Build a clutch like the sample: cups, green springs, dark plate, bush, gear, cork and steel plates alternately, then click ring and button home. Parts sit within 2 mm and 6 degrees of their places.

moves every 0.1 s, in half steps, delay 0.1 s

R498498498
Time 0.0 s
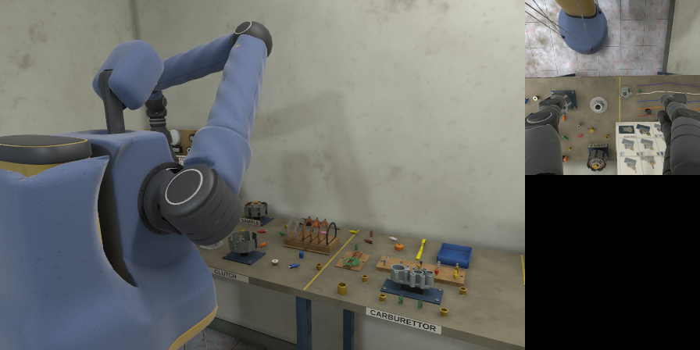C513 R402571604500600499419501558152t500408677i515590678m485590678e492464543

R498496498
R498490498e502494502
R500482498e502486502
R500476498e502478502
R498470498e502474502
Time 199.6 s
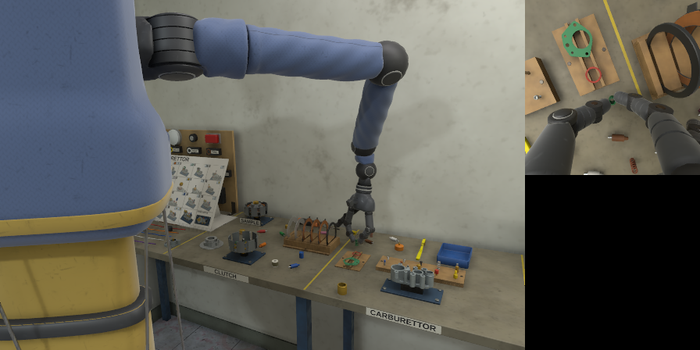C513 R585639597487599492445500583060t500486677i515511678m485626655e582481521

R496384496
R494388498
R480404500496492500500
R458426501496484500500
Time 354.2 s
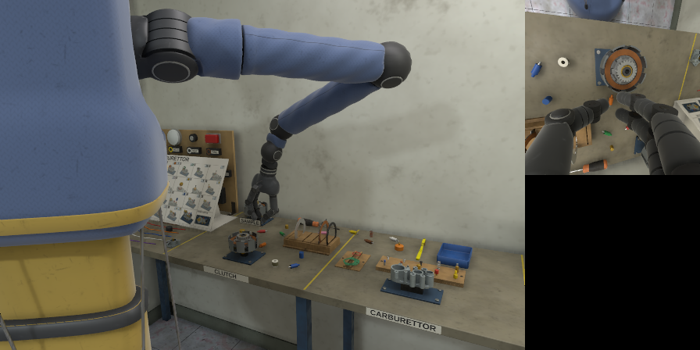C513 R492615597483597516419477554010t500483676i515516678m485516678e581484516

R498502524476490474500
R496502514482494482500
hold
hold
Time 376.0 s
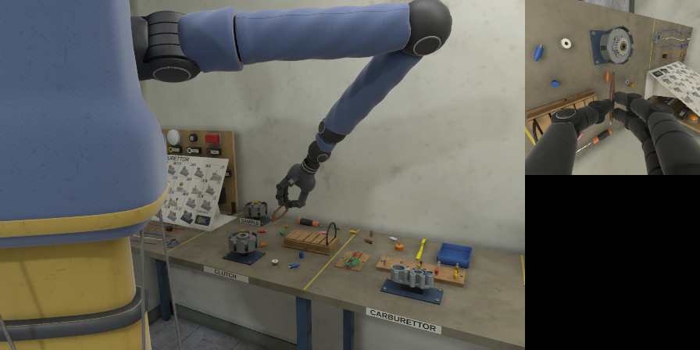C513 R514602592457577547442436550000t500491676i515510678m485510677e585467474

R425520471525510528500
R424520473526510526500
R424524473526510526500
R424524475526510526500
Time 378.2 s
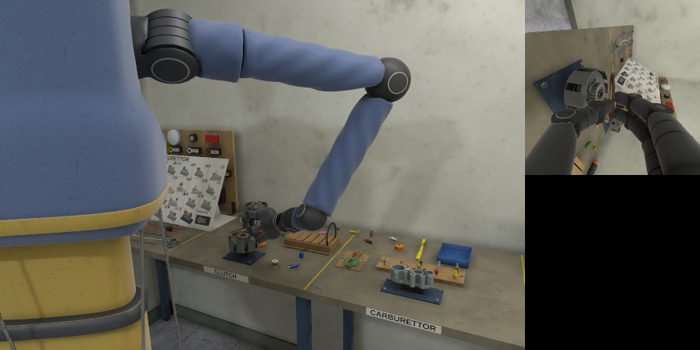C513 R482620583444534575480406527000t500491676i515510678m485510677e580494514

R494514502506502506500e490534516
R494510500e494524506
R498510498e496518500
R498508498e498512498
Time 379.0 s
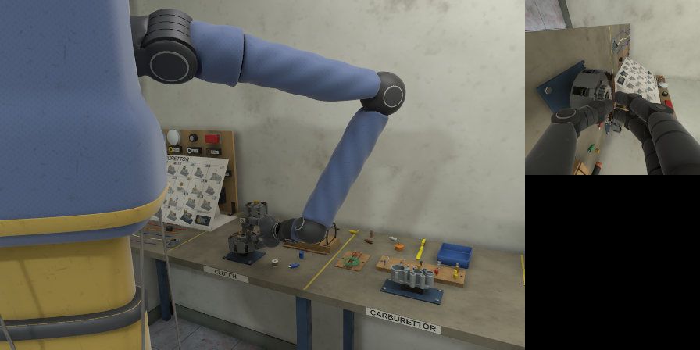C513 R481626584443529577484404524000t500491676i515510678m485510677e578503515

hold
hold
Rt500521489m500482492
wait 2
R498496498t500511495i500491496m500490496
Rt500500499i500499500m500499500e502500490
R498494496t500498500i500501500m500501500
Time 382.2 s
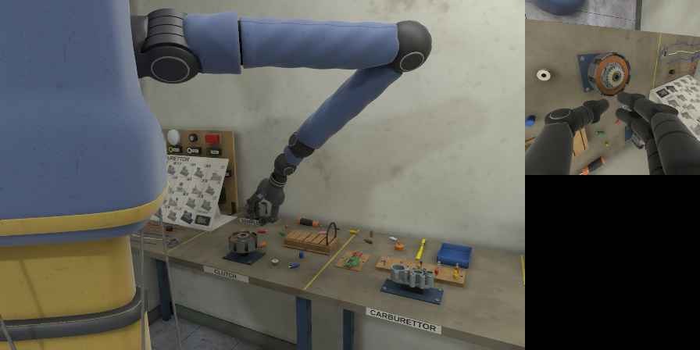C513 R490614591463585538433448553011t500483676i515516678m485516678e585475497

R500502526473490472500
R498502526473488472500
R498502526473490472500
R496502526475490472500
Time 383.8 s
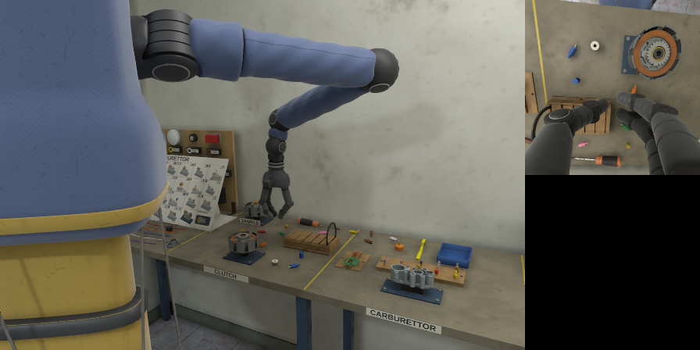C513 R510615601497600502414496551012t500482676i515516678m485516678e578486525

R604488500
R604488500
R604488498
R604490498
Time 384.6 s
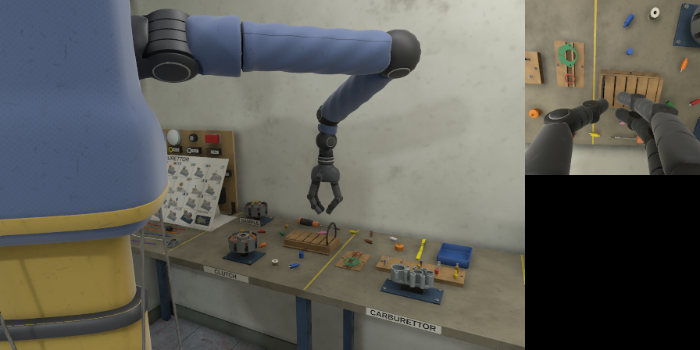C513 R556612602496600502414496551012t500482676i515516678m485516678e583477507

R506526498
hold
R496496498
hold
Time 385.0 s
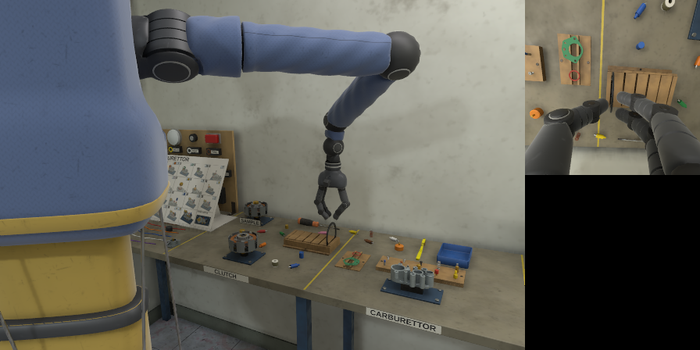C513 R560618602497600502414496551012t500482676i515516678m485516678e583478508

hold
hold
hold
R496496500
hold
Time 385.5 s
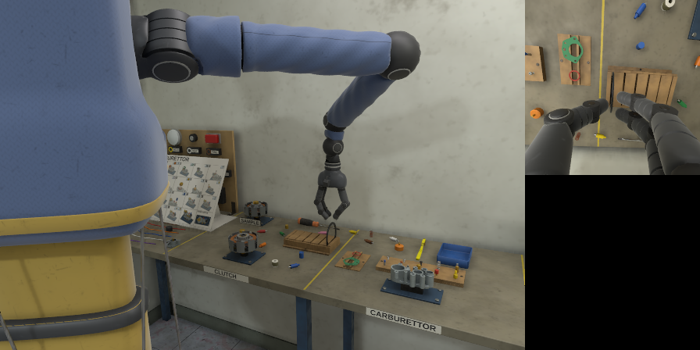C513 R560618602497600502414496551012t500482676i515516678m485516678e583478508

hold
hold
R500512498
R500528498
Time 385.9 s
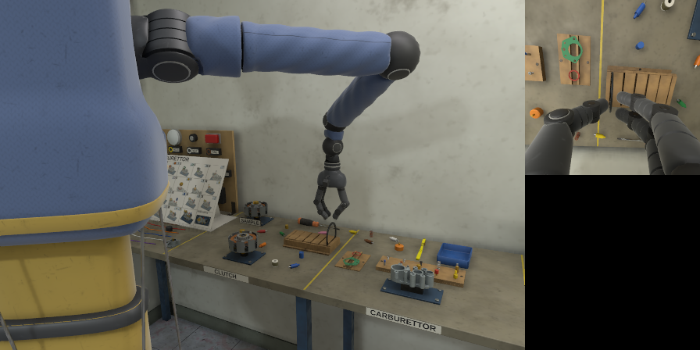C513 R559618602497600502414497551012t500482676i515516678m485516678e583478508

R498528498
R498520498
R498516498500500500500
R498512498
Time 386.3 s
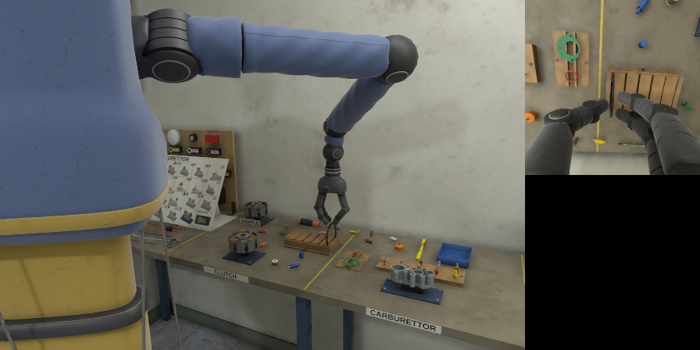C513 R560624602497600502414497551012t500482676i515516678m485516678e582480510

R498506496
R498500496
hold
hold
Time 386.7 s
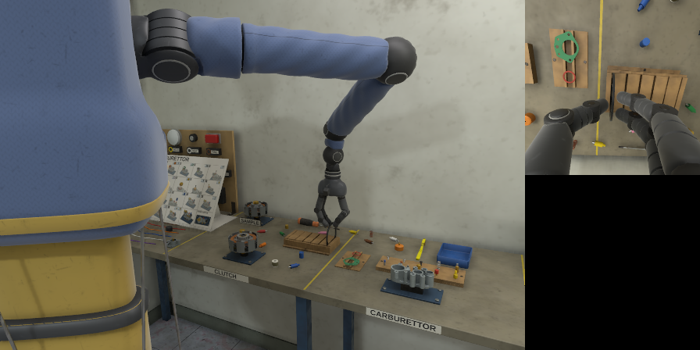C513 R560626602497600502414496551012t500482676i515516678m485516678e582481511

Rt500505500i500495500m500495500
hold
Ri500495500m500495500
Rt500505500i500495500m500495500
Ri500495500m500495500
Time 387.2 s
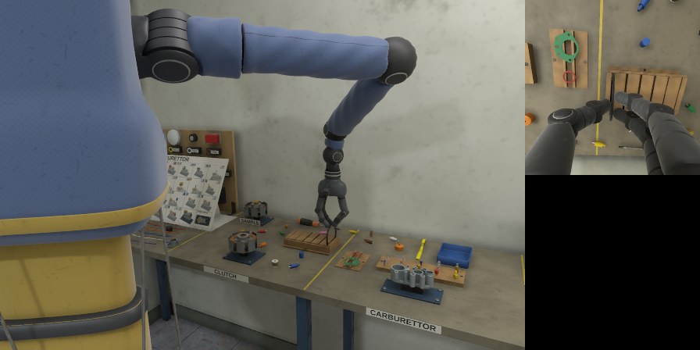C513 R560626602497600502414496551003t500486677i515512678m485511678e582481511

Rt500507496i500494497m500494497
Rt500516492i500488494m500488494
Rt500523487i500483491m500483491
hold
Ri500483492m500483492
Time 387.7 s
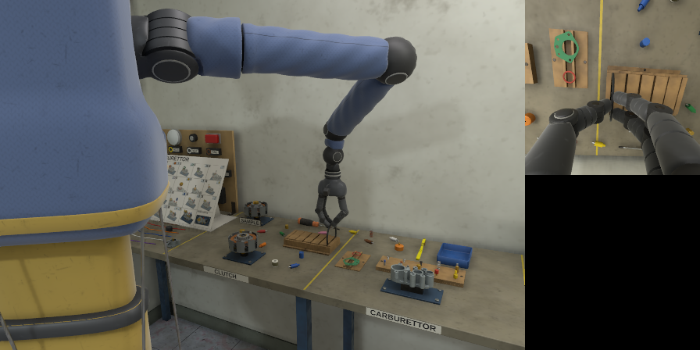C513 R560626602497600502414496551000t500489676i515509678m485509678e582481511

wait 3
R498484498
R498470498
R498452498
R498436498
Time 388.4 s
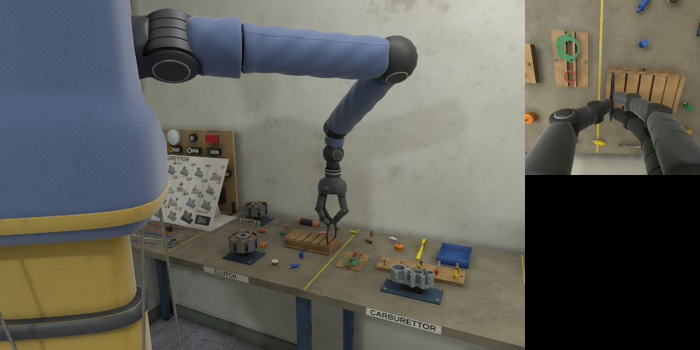C513 R560623602497600502414496551000t500489676i515509678m485509678e582480510

R498414498
R496398498
R488398498502502504500
R476412494506504508500
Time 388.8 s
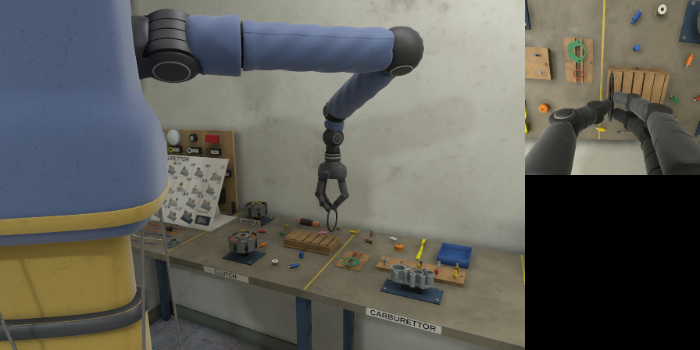C513 R560606602497600502414496551000t500489675i515509678m485509678e584475504

R456450485512506516500
R440486479520508522500
R430504475524510526500
R426508473525510528500e503486422
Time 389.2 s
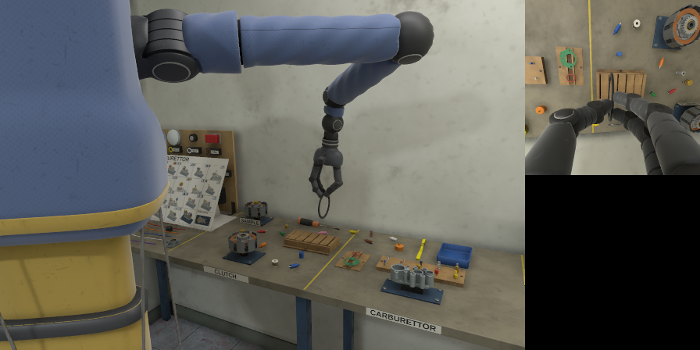C513 R551595600487599511417483554000t500489675i515509678m485509678e585468492

R424510475527508528500e499494424
R412516474529510533500
R419516471527510530500
R422514473527510528500
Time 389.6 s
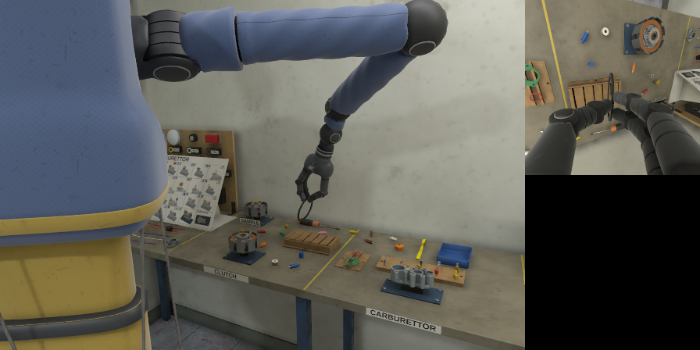C513 R535598595470590530427458554000t500489675i515509678m485509678e585465478

R422516475527510528500
R422518475527510530500
R420520475527510528500e500514498
R418522475527510528500
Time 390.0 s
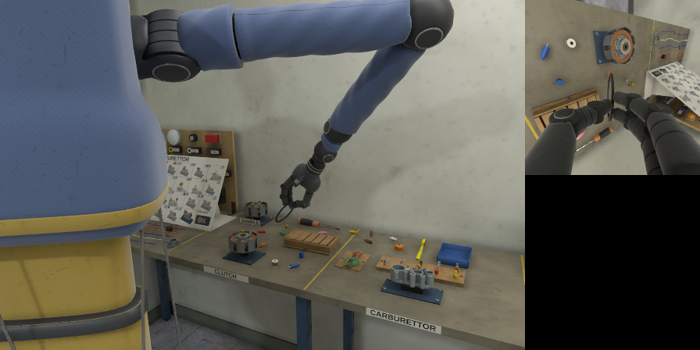C513 R518601590455575548442435549000t500489675i515509678m485509678e585463472

R418522477527510528500
R418524475525510528500
R418524479526510526500
R420524479526510526500
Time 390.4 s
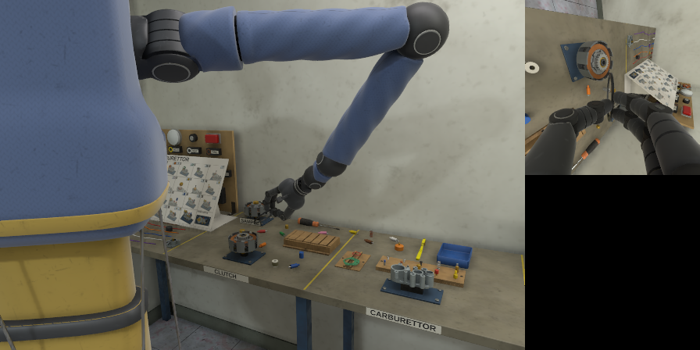C513 R500605586446555564461416539000t500489675i515509678m485509678e585469479

R428528481524508522500
R440534485520508518500
R452540487516506516500
R470548489
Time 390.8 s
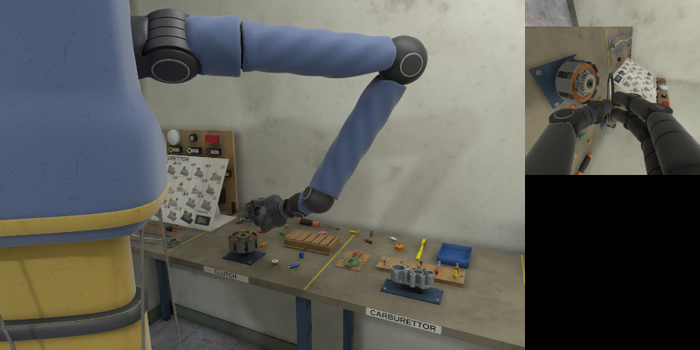C513 R485611583443535574478406527000t500489675i515509678m485509678e583485502

R488546494e481560540
R496526496e492530512
hold
hold
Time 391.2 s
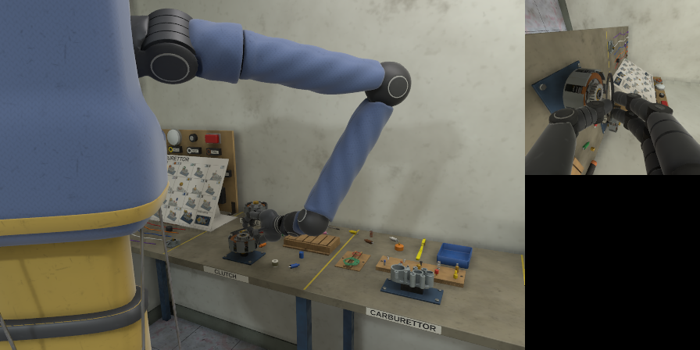C513 R482620582442530576483404524000t500489675i515509678m485509678e580497512

hold
R498506504510500506500
R496514506518500512500t500521490i500482492m500482492e480566524
R494518504516500510500e482564512
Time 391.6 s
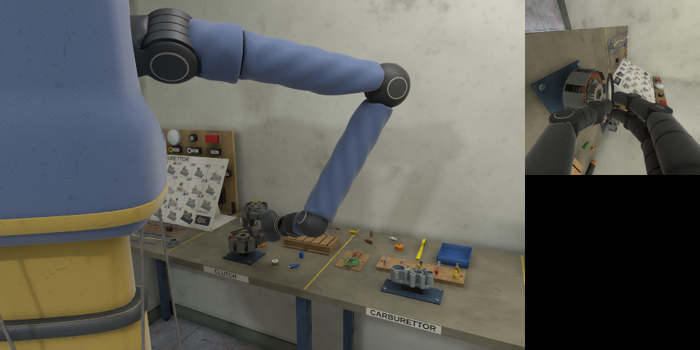C513 R482620582442527577484404521000t500489675i515509678m485509678e579499514

R496514500508502506500e488542504
R498510498504502502500e494524500
R496508498e496518498
R498508498e496514500
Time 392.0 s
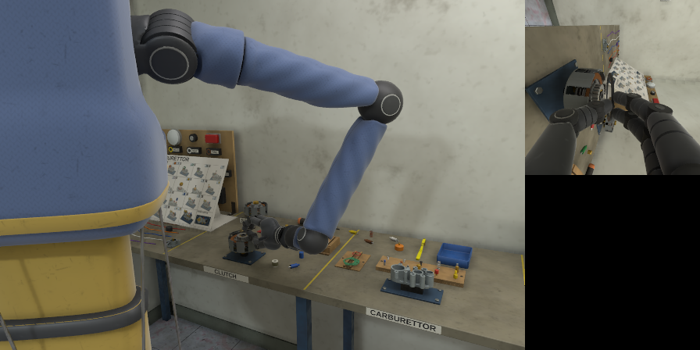C513 R482624583441518579490402515000t500489676i515510678m485509678e576509515

R498508500e496512502
hold
hold
hold
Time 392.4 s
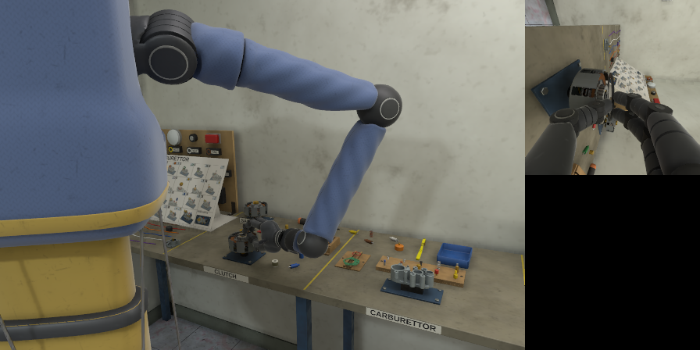C513 R482626583441518579489402514000t500489676i515510678m485510678e576511515

Rt500510496i500490496m500490496
Rt500499500i500499500m500499500
R498496500t500499500i500501500m500501500
R498496498t500497500i500503500m500502500
Rt500496500i500503500m500503500
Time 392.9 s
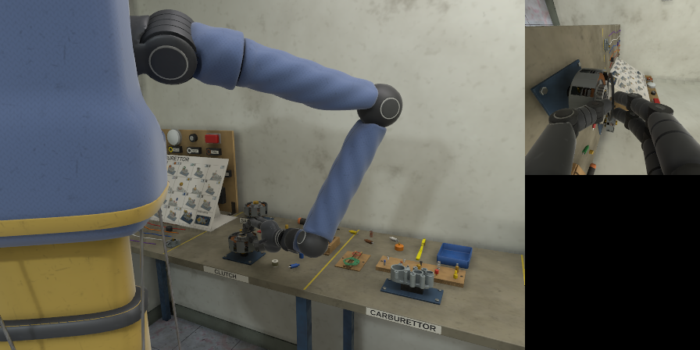C513 R482626583441518579489402514001t500488676i515512679m485512679e576511515

R500498496i500503500m500503500
R504498488t500495500i500502499m500502499
R508498482t500495501
R512496480t500496501
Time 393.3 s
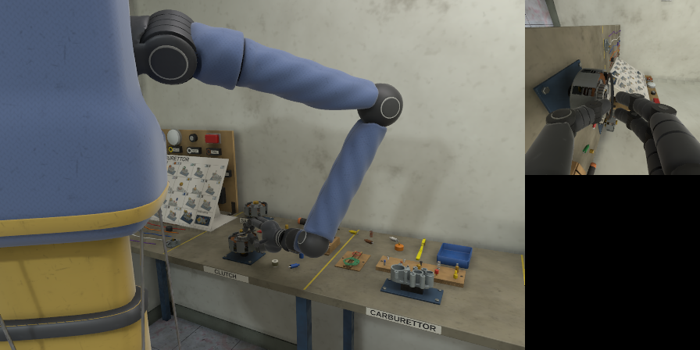C513 R482626582441518579489402514007t500485675i515514678m485514678e576510515

R510490480
R508474482
R506456486t500501500i500501500m500502500
R508444488
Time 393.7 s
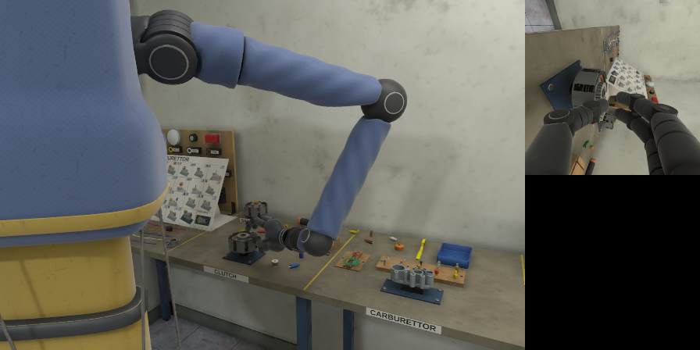C513 R485622579441518579489402514010t500482676i515515678m485515678e577507512

R506440490500498498500
R502456502494492488500
R496478514486486478500t500499500
R492492520483484472500
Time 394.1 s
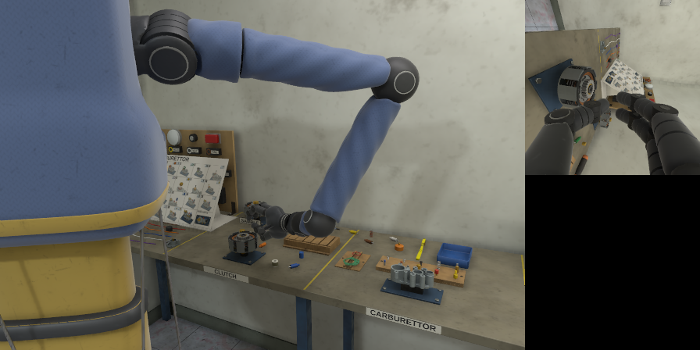C513 R486612578440524576483403517010t500483676i515516678m485516678e582494505

R492496522481484470500
R492498524481484470500
R492498526481484470500
R490498526481484470500
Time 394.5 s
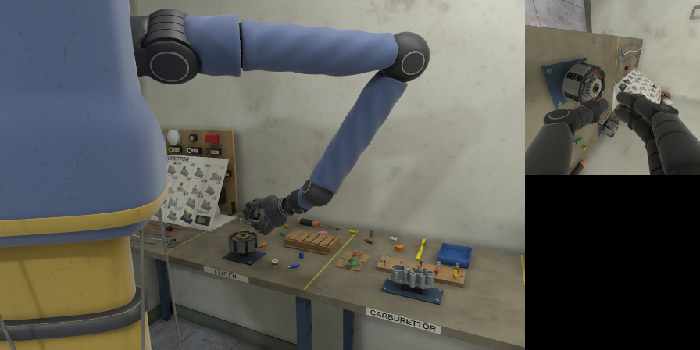C513 R484613583440547565460412526011t500482676i515516678m485516678e584481497

R490498526481484470500
R490498526481482470500
R488498526481484472500
R486498526481484472500
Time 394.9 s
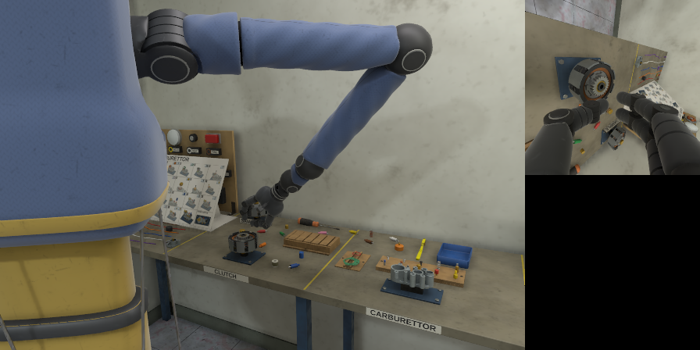C513 R482614589445567550438427530011t500482676i515516678m485516678e585476495

R486500526481484470500
R488500526481484470500
R486500526481484470500
R486500526481486470500
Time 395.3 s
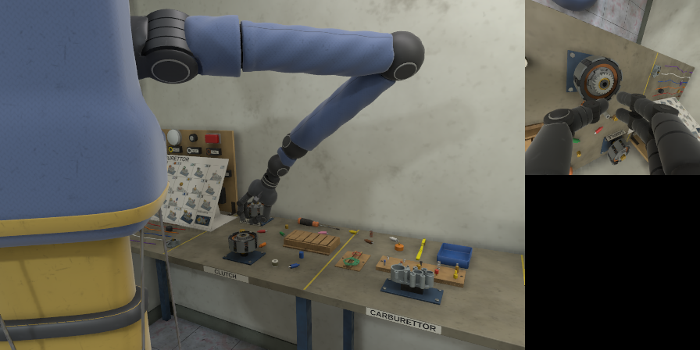C513 R480615594457583534421447530011t500482676i515516678m485516678e584479503

R484500526481486470500e478528594
R484502526481484470500
R484502528481484468500
R482504524479486468500
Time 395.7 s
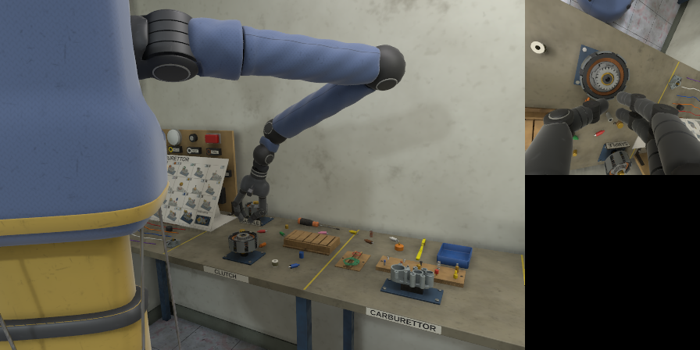C513 R478616599474595519408469525011t500482676i515516678m485516678e579485521

R482502526481486470500
R482502526481484470500
R482504522481486470500
R486502512488492480500
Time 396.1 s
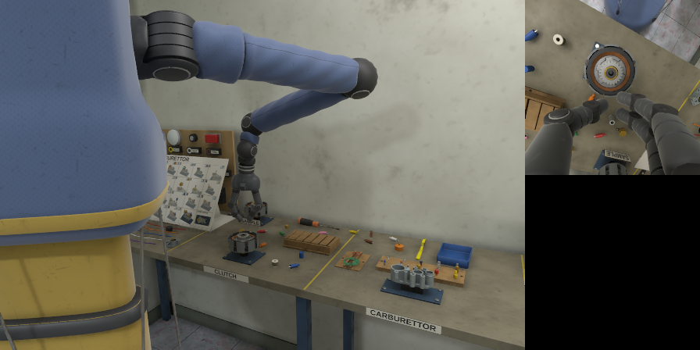C513 R476617605494600504402493517011t500482676i515516678m485516678e568491546

hold
R498498494498500498500
hold
hold
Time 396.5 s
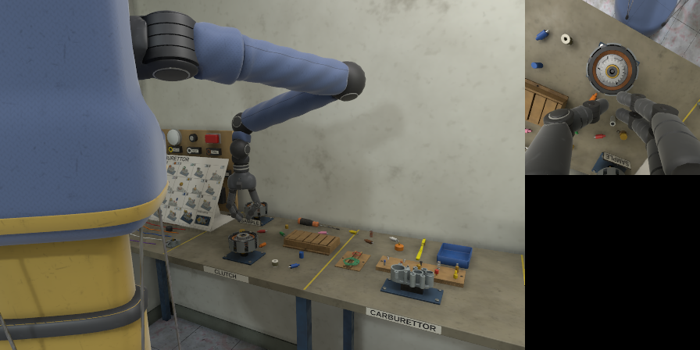C513 R476617606500600500401500515011t500482676i515516678m485516678e563493556

R494500500
hold
hold
R496500498
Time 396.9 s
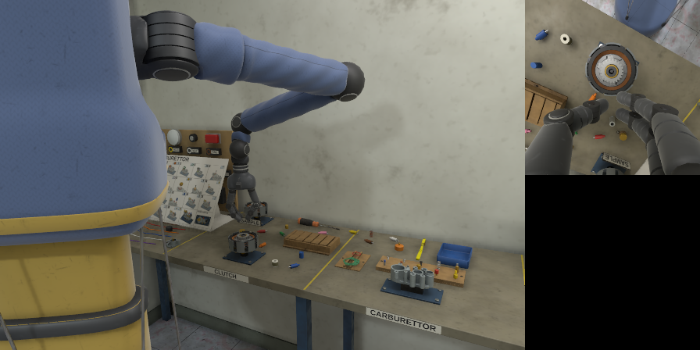C513 R475617606500600500401500515011t500482676i515516678m485516678e562493557

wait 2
R498496498
hold
R498498492t500490500i500510500m500509500
R496502480t500482500i500518500m500518500
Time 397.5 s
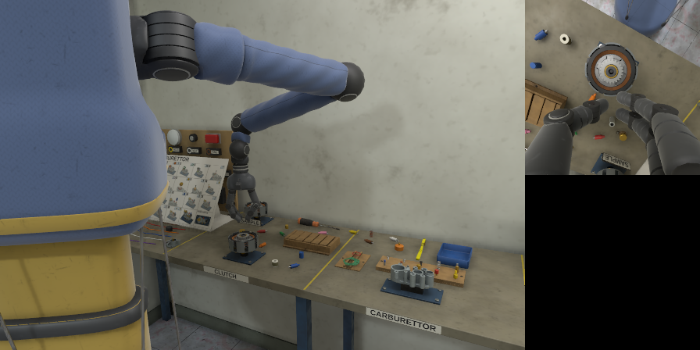C513 R475618606500600500401500515011t500482676i515516678m485516678e562493557

R495506470t500476500i500525500m500525500e506498490
R495506468t500482500i500519500
R495504470
R495506470
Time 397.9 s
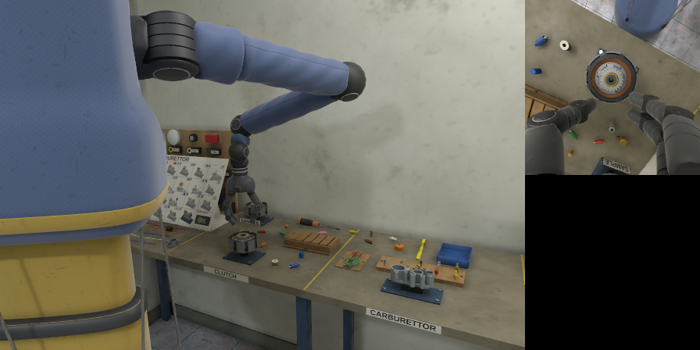C513 R475619601500600500401500515057t500459676i515539678m485539678e563493556

R497506470
R497508470
R496510476
R496512482
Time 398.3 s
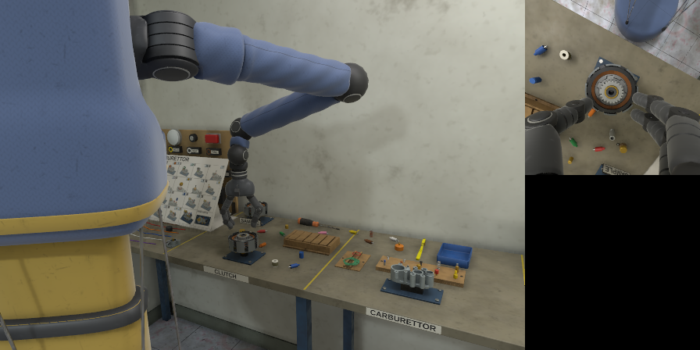C513 R474621595500600500401500515064t500456676i515543678m485543678e564494553

R498512490
R498512494
R498510498
R498512498
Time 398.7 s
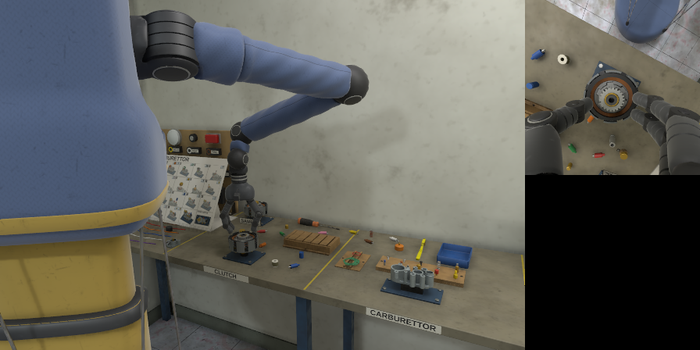C513 R474624593500600500401500515064t500456676i515543678m485543678e564496553

R498512498
R498512496
R498510498
R498508498
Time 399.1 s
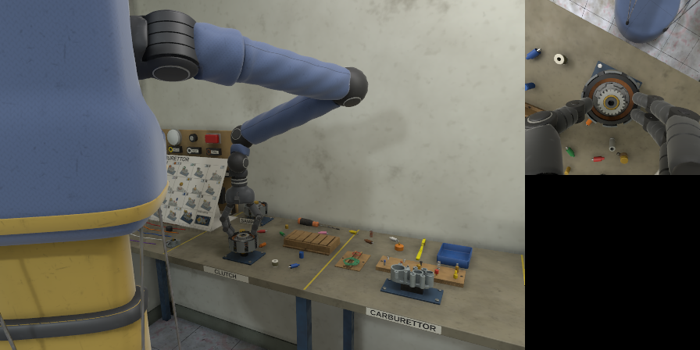C513 R474628593500600500401500515064t500456676i515543678m485543678e563497553

R498504498
R498504498
R498508498i500501501
R498510498t500500501m500501501
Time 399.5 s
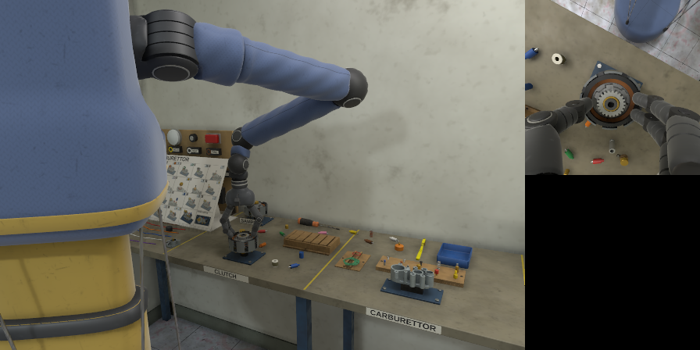C513 R474629593499600500401500515064t500455676i515542677m485542677e563498553

R500514498i500502501
R500518498m500502501
hold
Ri500503502
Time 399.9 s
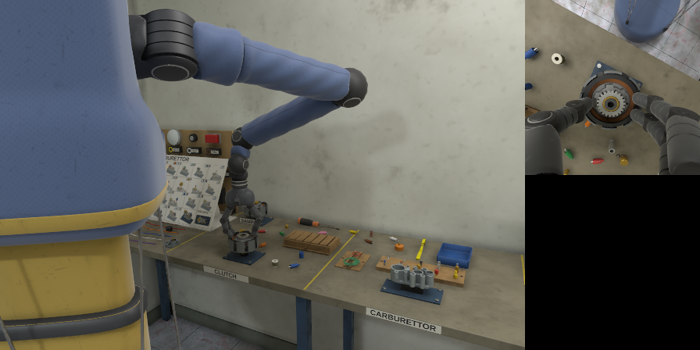C513 R474629593500600500401500515064t500455676i515542677m485542677e563498553

hold
hold
R498520496m500502502
R498522496
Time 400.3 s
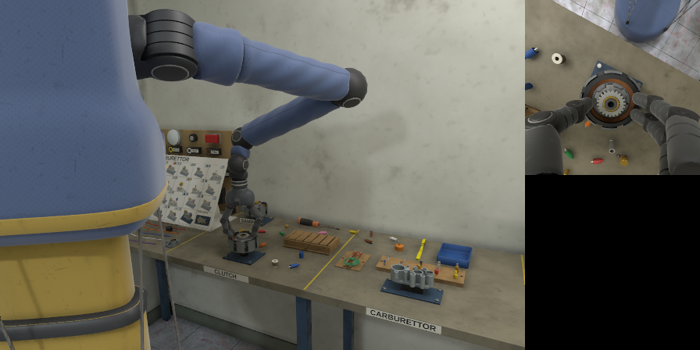C513 R474629593500600500401500515064t500456676i515542678m485543678e563498553

R500524498i500504502m500503502
R500526496t500500501
R500528496
Ri500505502m500504501
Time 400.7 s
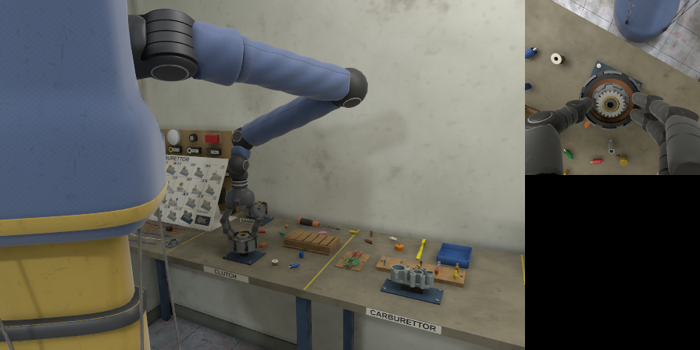C513 R474629593499600500401499515064t500455677i515542678m485542678e563498553

R500530496
Ri500506502m500505501
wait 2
R500496498t500508500i500493501m500493501e502490502
R498464504500498498500t500512500i500488500m500488500e506480500
R493444534502490498500t500513499e498480510
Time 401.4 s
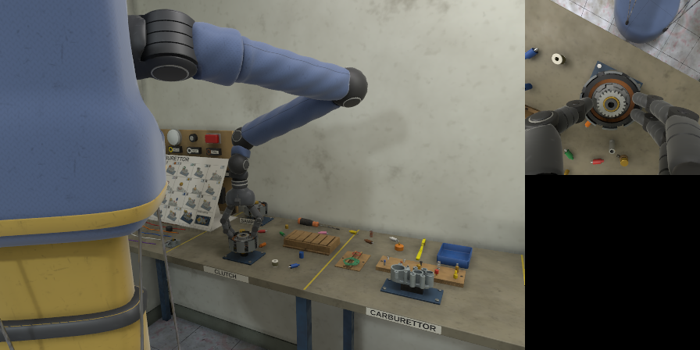C513 R474629593499600499401499515063t500457677i515543679m485543679e563497553

R493444564502480498500t500502499i500498499m500498499e488478526
R490466588500474498500t500515496i500489497m500489497e475486544
R490490602500470498500t500503500i500497500m500497500e467498551
R492502610500468500500t500503501i500496501m500497501e461502555
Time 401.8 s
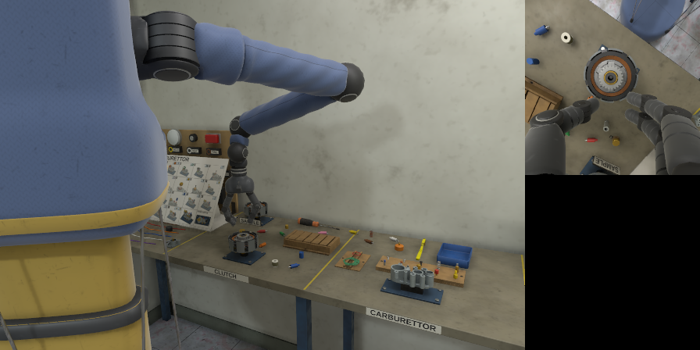C513 R473619606500600500400500502040t500469676i515531677m485531677e561493559

R492502612500468500500t500504500i500496500m500497500
R492500610502470500500t500518494i500486496m500485496
R492502606502470498500t500498500i500500501m500499500
R492508602502468498500t500493502i500504501e449504557
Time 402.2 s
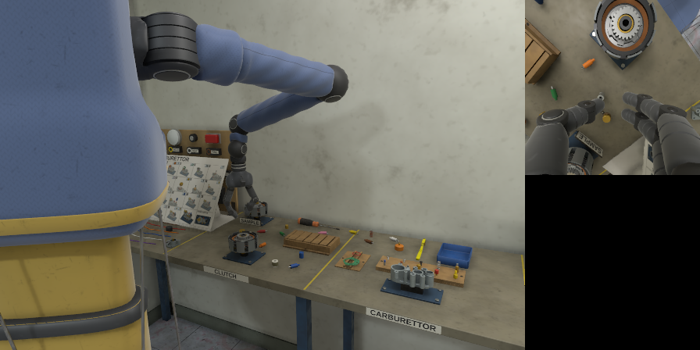C513 R471621630499600499402499478022t500479674i515523677m485524677e551494571

R492520594502468498500t500489504i500507502e449506553
R495554562502480498500e457524537
R495584530502494500500
R500582506
